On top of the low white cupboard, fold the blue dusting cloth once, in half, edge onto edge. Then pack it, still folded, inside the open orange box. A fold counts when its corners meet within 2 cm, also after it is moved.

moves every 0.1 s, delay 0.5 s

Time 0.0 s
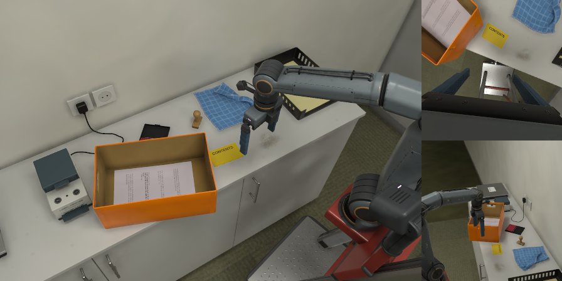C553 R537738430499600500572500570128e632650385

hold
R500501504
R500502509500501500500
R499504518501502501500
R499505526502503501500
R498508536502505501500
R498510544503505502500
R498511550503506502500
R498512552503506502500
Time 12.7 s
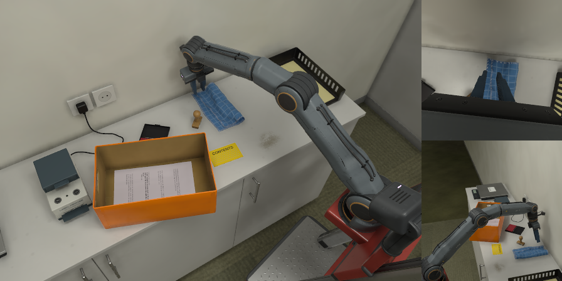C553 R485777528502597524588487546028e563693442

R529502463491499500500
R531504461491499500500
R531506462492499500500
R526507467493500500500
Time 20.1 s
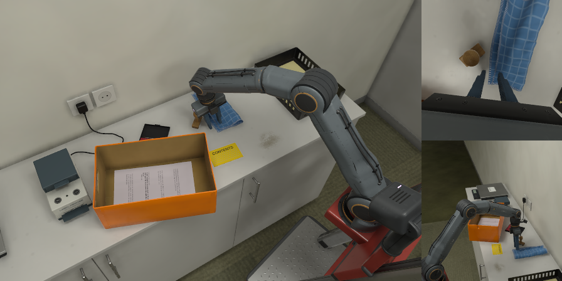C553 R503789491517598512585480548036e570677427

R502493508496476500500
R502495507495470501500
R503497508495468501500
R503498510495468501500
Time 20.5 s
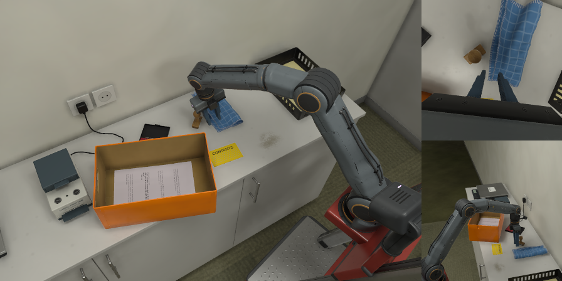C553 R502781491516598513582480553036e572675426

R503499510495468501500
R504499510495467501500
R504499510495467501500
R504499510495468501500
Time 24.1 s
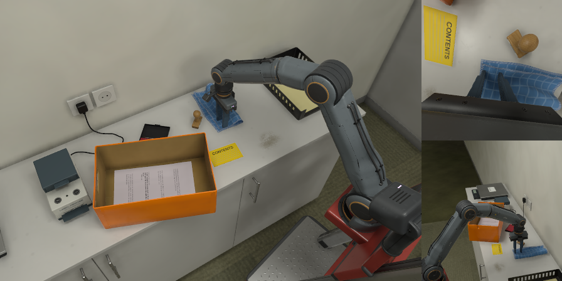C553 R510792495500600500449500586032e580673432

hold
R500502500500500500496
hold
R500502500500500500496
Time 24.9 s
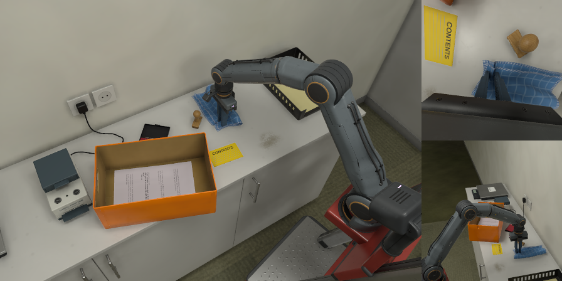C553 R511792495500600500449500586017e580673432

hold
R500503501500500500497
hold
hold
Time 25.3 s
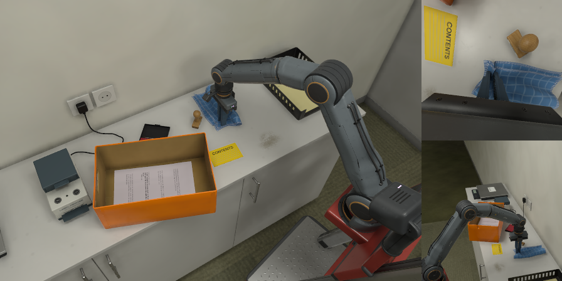C553 R511792495500600500449500586010e580673432

hold
R500502500
R500498501500500500506
R499494502
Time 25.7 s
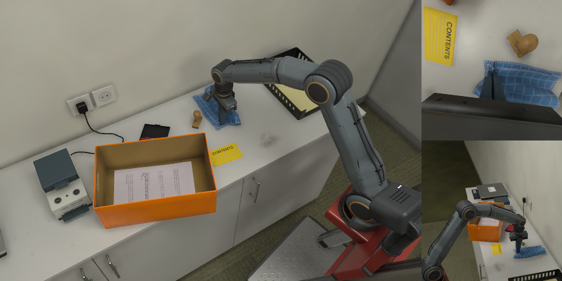C553 R510792496500600500449500586003e580673432

R498486503
R498481504
R498480504
R498481504
R499485503
R499489502
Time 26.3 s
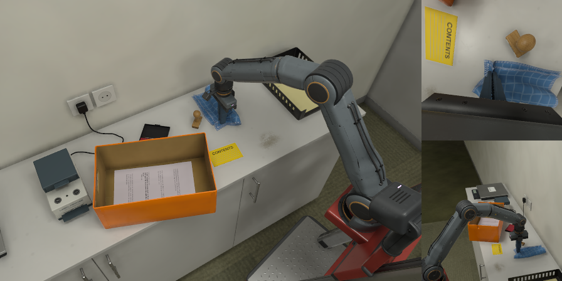C553 R510789496500600500449500586003e580673432

R499495501
hold
hold
hold
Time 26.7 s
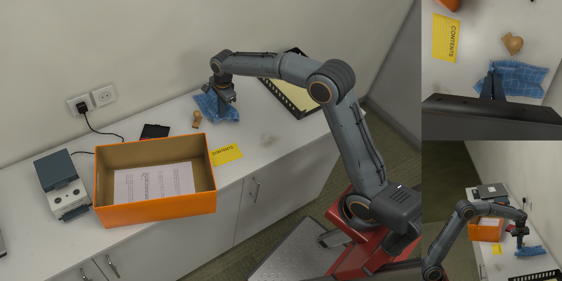C553 R509782498500600500449500586003e581672431

hold
R500494500
R500487501500501500500
R501477502500502500500
R501470503500502500500
R501461503500503500500
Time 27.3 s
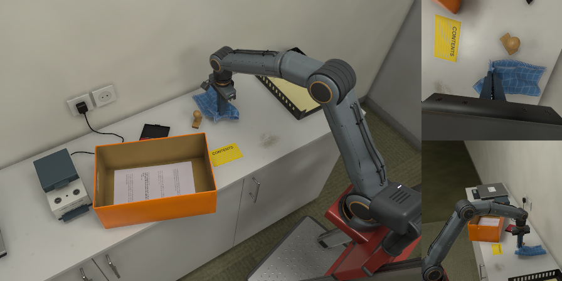C553 R509780498500600500449500586003e581672431

R500455503500504500500
R501452502500503500500
R500452501500504500500
R500451498500508501500
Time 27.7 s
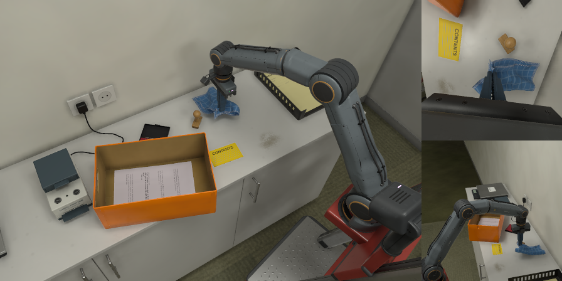C553 R509773499500600500451500587003e583671430

R499451495499512501500
R499450492499517501500
R498450489500522502500
R498448486500524502500
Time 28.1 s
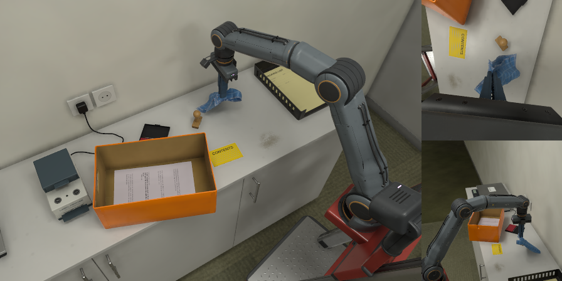C553 R510750500499600500456499590003e586667427

R498449484500525502500
R496452482500525502500
R494453479500526502500
R491460475499526502500
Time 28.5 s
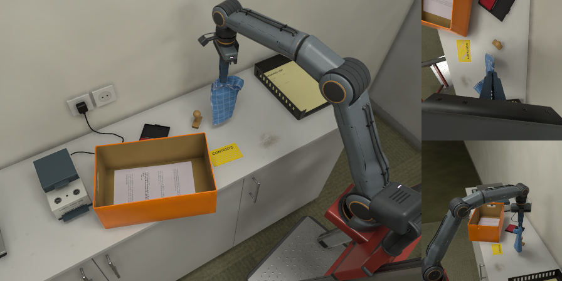C553 R509731497497600500476499597003e588666426

R489465470499526502500
R485472464499526502500
R481478459498525501500
R478486455497524500500
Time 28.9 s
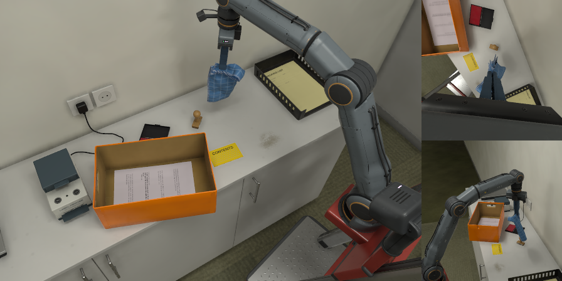C553 R507706488494600503519499598003e589663421

R476494453497523500500
R476498452497522501500
R476500452497522501500
R475501452497522501500
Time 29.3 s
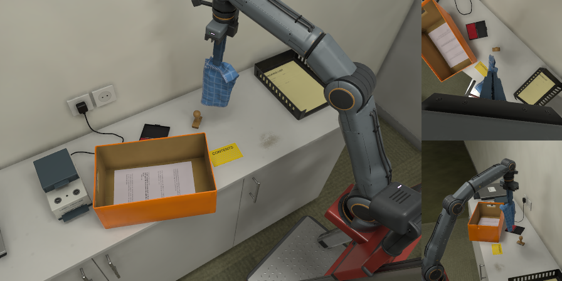C553 R502694475492600504551501586003e588662417

R475501452497521501500
R475500452497521501500
R475500453497521501500
R476501454497521501500
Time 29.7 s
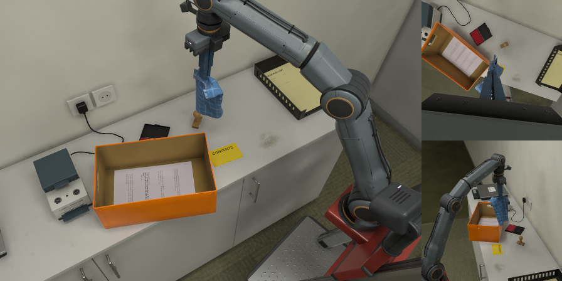C553 R492691454493600503577504563003e584663410

R477500457498520501500
R480500463498517501500
R484500469498513501500
R489500478498509501500
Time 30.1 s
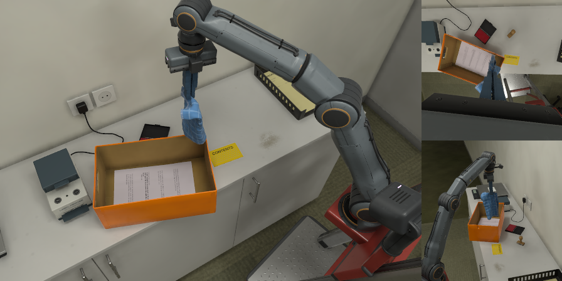C553 R481691433493600501594506535003e578664404

R493500486499506500500
R497500494499504500500
hold
hold
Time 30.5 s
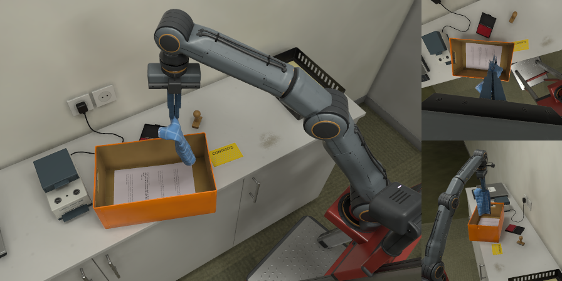C553 R471692414492600501600508505003e569669397

R500500500
hold
hold
hold
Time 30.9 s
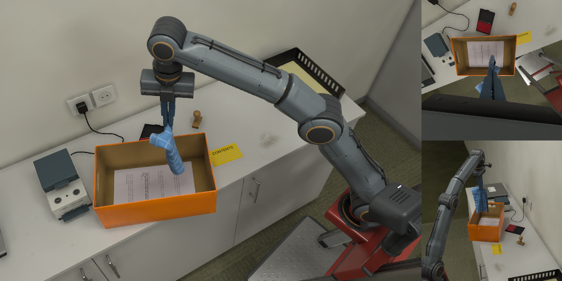C553 R469692410491600500600509499003e567670396

hold
hold
hold
hold
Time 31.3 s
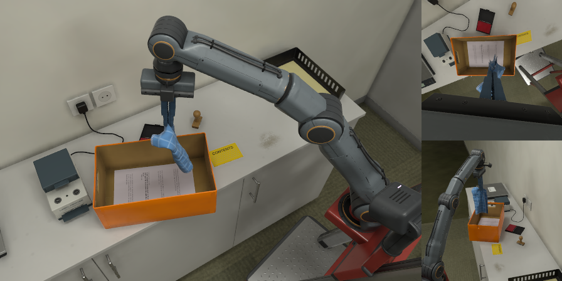C553 R469692410491600500600509499003e567670396

hold
hold
hold
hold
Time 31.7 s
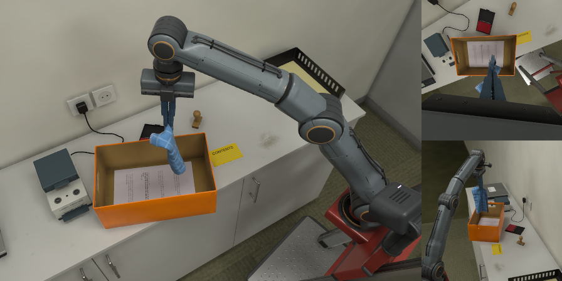C553 R469692410491600500600509499003e567670396

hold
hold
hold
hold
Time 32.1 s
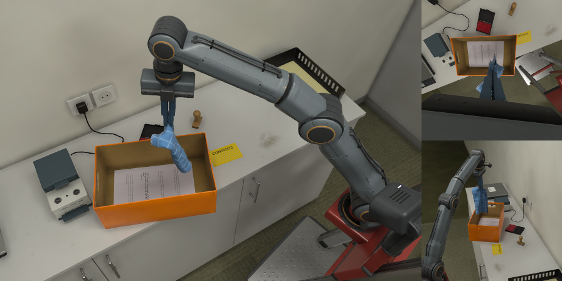C553 R469692410491600500600509499003e567670396

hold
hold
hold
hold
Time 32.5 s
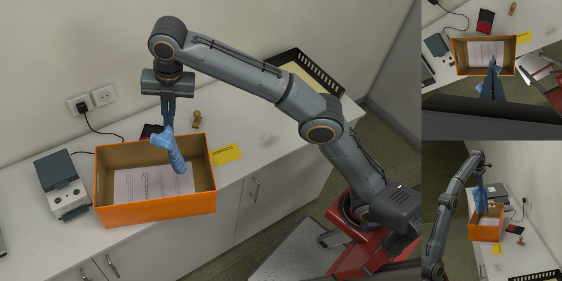C553 R469692410491600500600509499003e567670396

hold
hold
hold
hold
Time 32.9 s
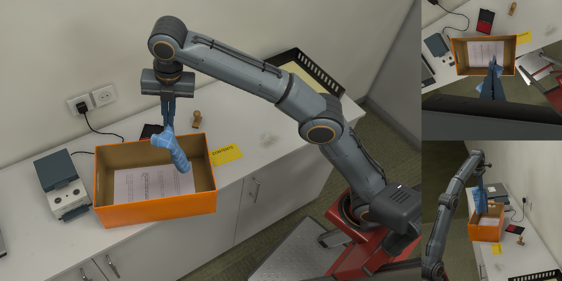C553 R469692410491600500600509499003e567670396

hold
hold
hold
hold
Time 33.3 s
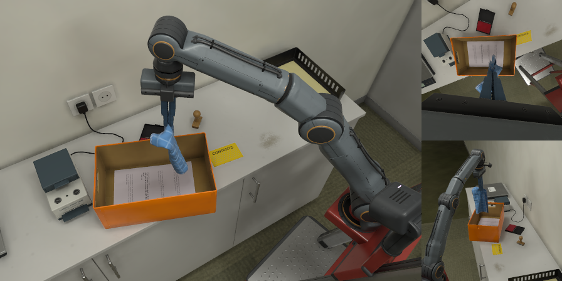C553 R469692410491600500600509499003e567670396

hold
R500505500
R500512500500500499500
R500521500
